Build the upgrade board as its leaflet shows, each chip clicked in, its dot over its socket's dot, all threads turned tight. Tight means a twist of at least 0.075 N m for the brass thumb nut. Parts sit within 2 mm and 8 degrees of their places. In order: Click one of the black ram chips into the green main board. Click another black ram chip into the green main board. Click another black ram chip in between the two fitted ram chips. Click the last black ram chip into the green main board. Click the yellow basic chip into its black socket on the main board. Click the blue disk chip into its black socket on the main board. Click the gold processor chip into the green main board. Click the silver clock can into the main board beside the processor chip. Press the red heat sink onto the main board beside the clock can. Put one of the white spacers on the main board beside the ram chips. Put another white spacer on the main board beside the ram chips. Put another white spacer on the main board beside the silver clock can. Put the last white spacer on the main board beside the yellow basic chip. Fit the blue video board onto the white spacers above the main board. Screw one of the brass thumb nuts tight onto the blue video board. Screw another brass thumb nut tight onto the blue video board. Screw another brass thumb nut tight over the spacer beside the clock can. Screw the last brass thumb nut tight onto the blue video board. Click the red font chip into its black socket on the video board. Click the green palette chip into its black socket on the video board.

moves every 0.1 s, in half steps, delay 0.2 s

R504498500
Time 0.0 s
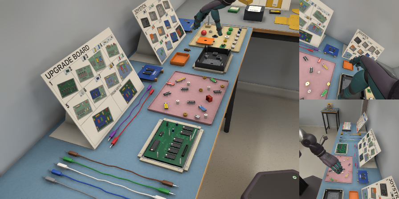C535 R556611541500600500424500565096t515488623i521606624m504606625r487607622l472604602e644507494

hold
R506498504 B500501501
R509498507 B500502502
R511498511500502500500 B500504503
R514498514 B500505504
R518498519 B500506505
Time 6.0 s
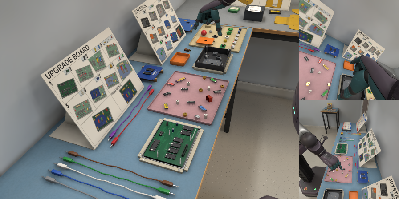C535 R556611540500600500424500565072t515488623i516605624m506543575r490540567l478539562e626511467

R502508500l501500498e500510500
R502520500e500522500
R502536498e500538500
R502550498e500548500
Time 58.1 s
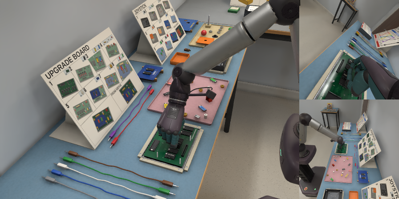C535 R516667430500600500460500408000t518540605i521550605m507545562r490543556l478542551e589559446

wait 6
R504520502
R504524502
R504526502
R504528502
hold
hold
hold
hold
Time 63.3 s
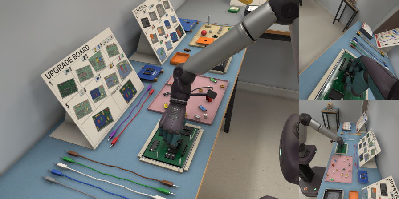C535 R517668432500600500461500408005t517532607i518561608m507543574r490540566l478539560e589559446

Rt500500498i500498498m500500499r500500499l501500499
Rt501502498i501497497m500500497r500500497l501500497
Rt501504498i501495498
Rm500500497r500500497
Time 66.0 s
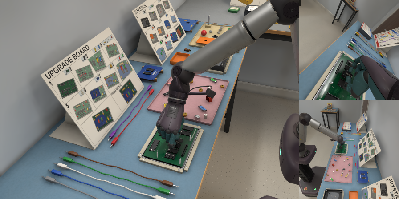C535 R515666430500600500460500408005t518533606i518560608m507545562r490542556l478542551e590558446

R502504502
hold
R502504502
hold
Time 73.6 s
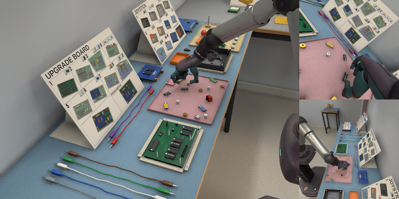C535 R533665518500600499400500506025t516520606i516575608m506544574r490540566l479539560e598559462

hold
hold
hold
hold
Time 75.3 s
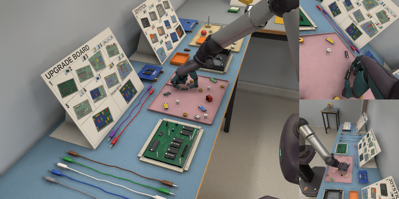C535 R533670518500600500400500506025t516520606i516575608m506544574r490540566l479539560e597561464

hold
hold
Rt501504500i501495500
hold
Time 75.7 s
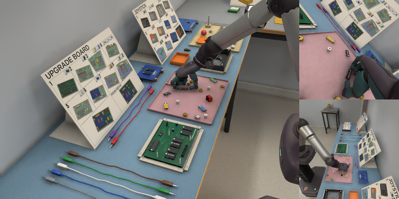C535 R533671518500600500400500506025t516520606i516574608m506544574r490540566l479539560e597561465

Ri501495500
Ri500495500
Rt500502500i500495500
Rt500503500i500495500
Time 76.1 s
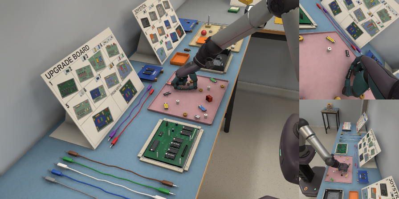C535 R533671518500600500400500506017t517523606i517568608m506544574r490540566l479539560e597561465

Rt499500500i500499499
Rt500502499i501497498m500500498r500500497l500500498
Rm501500497
Rt501504499i501496499r500500497l500500497
Rt500503499m500500497r500500497
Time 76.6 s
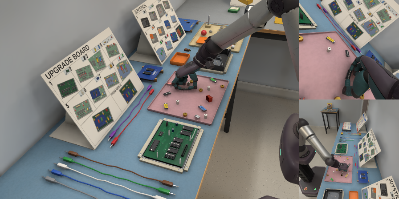C535 R533671518500600500400500506016t517524606i517567607m506544573r490540565l479540559e597561465

R502500498500498502500m500500497r500500497l501500498
Rm500500497r500500497l500501498
hold
R500500498500500500500m500500497r500501498l500501498
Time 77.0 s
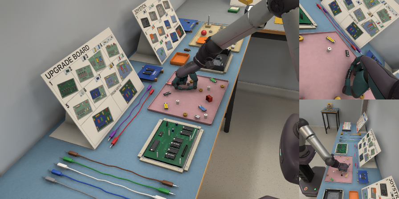C535 R533671518500600500400500505016t517525606i518568608m506544569r490540561l479540556e597561465

hold
hold
R502498500m500501499r500501499l500500499
R502490500e495498490
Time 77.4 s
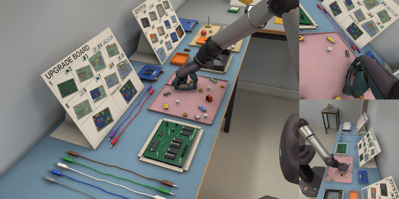C535 R533671518500600500400500505016t517525606i518568608m506544566r490541559l479541554e597561465

R502476498
R499458486500502500500
R494442466500504500500
R490438436500506500500
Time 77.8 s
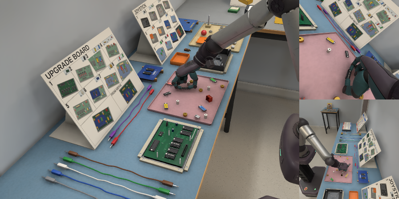C535 R533668517500600500400500505016t517525606i518568608m506545565r490542559l478541553e597560463

R484440405500510500500
R479450381500512500500
R476460369500514500500
R474470363500514500500
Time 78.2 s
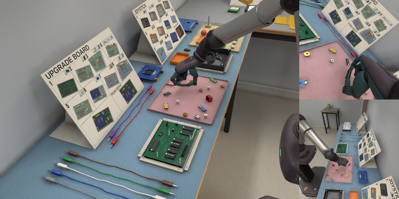C535 R529658502500600500401500511016t517525606i518568608m506545565r490542559l478541553e603554451

R475476361500514500500
R475482359500514500500
R475488359500516500500
R473492357500516500500
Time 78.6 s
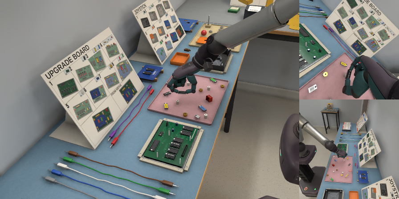C535 R526654483500600500402500518016t517525606i518568608m506545565r490542559l478541553e610549439

R473496357500516500500
R473500357498516500500
R473504357498516500500e502502438
R473510357500516502500e494508430
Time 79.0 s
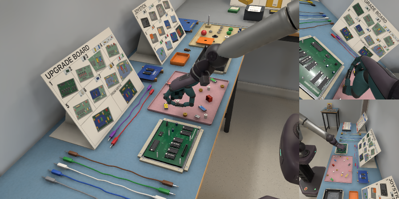C535 R520654457501600500404501528016t517525606i518568608m506545565r490542559l478541553e613548429

R475518359500516502500e487514417
R476526367500514502500
R478534377500512502500
R484542405500510500500
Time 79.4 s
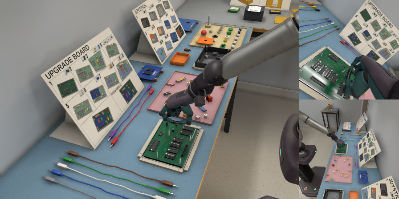C535 R516657437500600500406500535016t517525606i518568608m506545565r490542559l478541553e611550417

R490546434500508500500
R496540466
R499528486
hold
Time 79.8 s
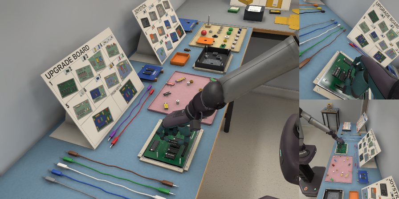C535 R514664424500600501408500539016t517525606i518568608m506545565r490542559l478541553e607555404

R502506500
hold
hold
hold
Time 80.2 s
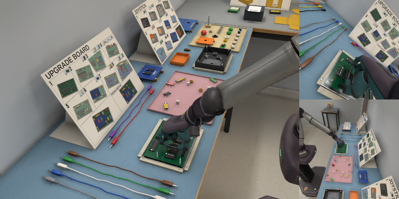C535 R514666424500600500408500539016t517525606i518568608m506545565r490542559l478541553e606556403

hold
hold
R502498502
R502498504
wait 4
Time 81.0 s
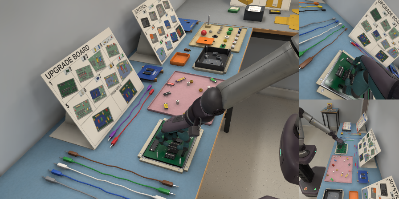C535 R514666424500600500408500539016t517525606i518568608m506545565r490542559l478541553e605556403

R504500502
R504502502
R504504502498500500500
R502504502
R502504502
R502504502
hold
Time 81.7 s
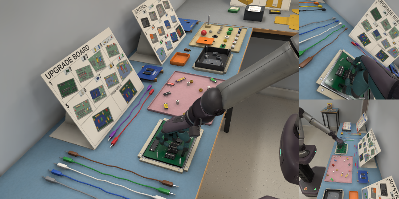C535 R514666424500600499408500539016t517525606i518568608m506545565r490542559l478541553e605556403

R502502502
R502502500
R502502500
R502502500
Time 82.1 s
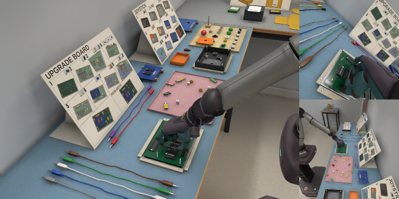C535 R514667424500600499408500539016t517525606i518568608m506545565r490542559l478541553e604556403

R502502502
hold
hold
hold
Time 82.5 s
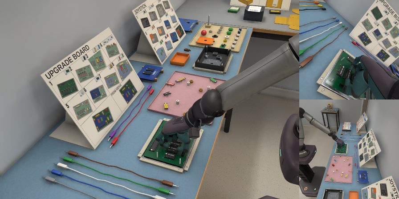C535 R514668424500600499408500539016t517525607i518568608m506545565r490542559l478541553e604556403

Rt501502499i500496499
Rt500501500i500499500
Rt500499500i500501500
Rt499497500i500504500
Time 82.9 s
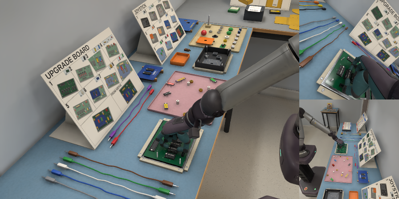C535 R514668424500600499408500539016t518525607i517568608m506545565r490542559l478541553e604556403

Rt499495501i500505500
Rt499497500m500500501r500500501l500500501
Ri499502500m500499505r500500503l500499504
Rm500500506r500500504
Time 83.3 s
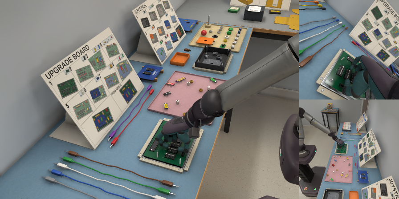C535 R514668424500600499408501540023t517521607i517572608m506545565r490542559l478541553e604556403

R502498500i499500499m500500506l500500503
R502492500m500500505r500500502l500500502
R502486500r500500502
R502484502
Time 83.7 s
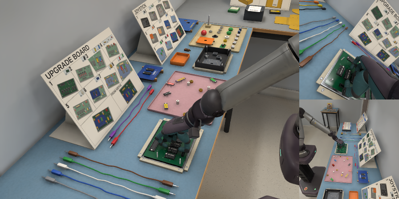C535 R514668424500600499408501539023t517521607i517573608m506544571r490542562l478540557e604556403

R502484502r500500502l501500501
hold
Rr500499501
Rr500499501l500499501
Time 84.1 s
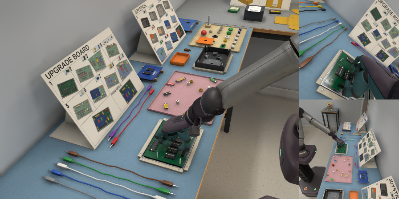C535 R514665424500600499408500540022t517521607i517573607m506544574r490541565l478540558e606555404

R504498500t500505500i500495501l500499501
hold
Ri501495500
Ri501494500
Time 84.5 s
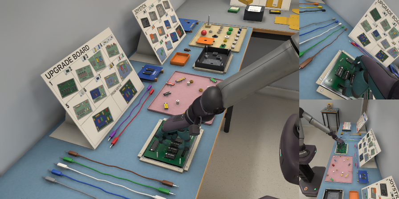C535 R514665424500600499408500539017t517524607i517569608m506544574r490540566l479539559e606555404

Rt501502500i501494500
hold
Rt501503500i501494500
Rt500503500i500494500
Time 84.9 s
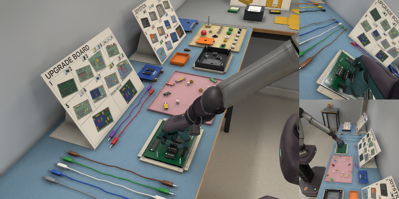C535 R514665424500600499408500539011t517527607i518563608m506544574r490540566l479539560e606555404

Rt500503500
Rt500504500i501494500
Rt500504499i501494499
Rt500504499i501494499
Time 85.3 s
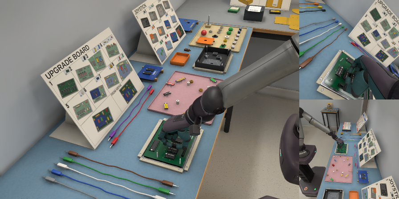C535 R514665424500600499408501539005t518531607i518557609m506544574r490540566l479539560e606555404

Rt500504499
Rt500504500
hold
R502502502t500504500
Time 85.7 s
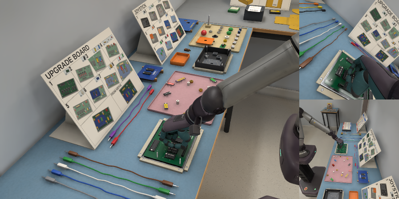C535 R514665424500600499408501539000t518536606i519551608m506544574r490540566l479539560e606555404

R502508502t500504500
R502510502t500504500
R502510500t500505500
R502506498t500501499i500498499
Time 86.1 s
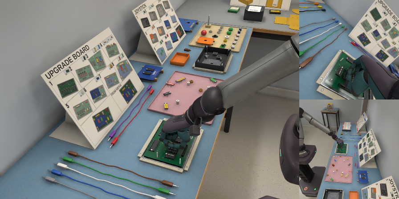C535 R514666424500600499408501539000t518539607i519552608m506544574r490540566l479539560e605555403

R504502498t500502498i500497498m500500498r500500498l500501498
R506500500t501502498i501496498m500500497r500500497
R506500504t501506497i501494497m500500497l501500497
R502500508t501507496i501493496m500500497r500500497l501501498
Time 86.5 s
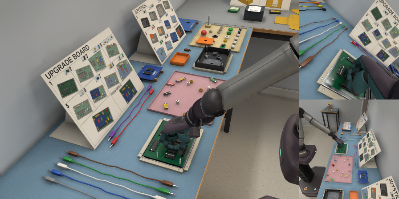C535 R514667424500600499408500540000t517540606i519551607m507544572r490540564l478540558e605556403

R498500508m500500497r500500497l501501498
R494498504m500500497l500500498
R494498498t501506497m500500497r500500497l500500498
R498498494m500500497l500500498
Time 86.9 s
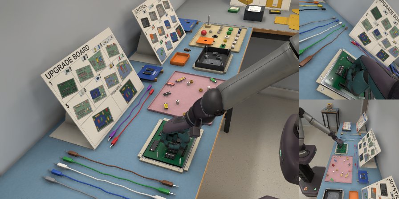C535 R514667425500600499408500539000t517540606i519550607m507544569r490540561l479540555e604556404

R504500494m500500497r500501497l500501498
R506498498m500500497l500501498
R506500504m500500497r499501498l500501498
R504502504m500501498r499501498l500501498
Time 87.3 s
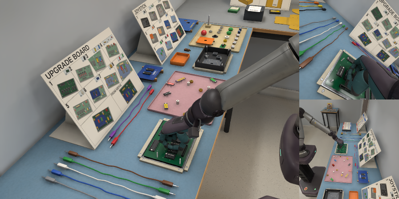C535 R514667424500600499408500539000t517540606i519550607m507544565r491541558l479541553e604556403

R502506504
R502510502m500501499r500501499
R504514502r500502499
R504516502
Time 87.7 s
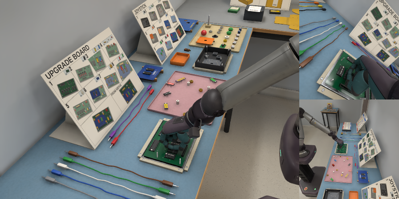C535 R514667424500600499408500539000t518540606i519550607m507545563r490542556l478542551e604556403

R504520502r500501500
hold
Ri501495498
hold
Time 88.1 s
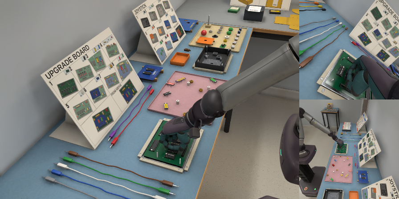C535 R514668424499600499408499539000t518540605i520550606m507545563r490543556l478542551e604556403

hold
R504518500502500498500
hold
hold
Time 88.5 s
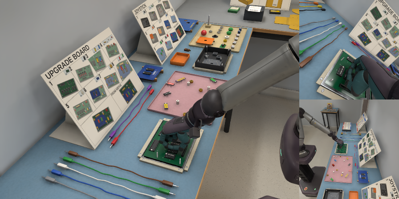C535 R514668424499600499408499540000t518540605i520550606m507545563r490543556l478542551e604556403

hold
R504506500
R504494502
R504476508500498498500
R503458518500494498500
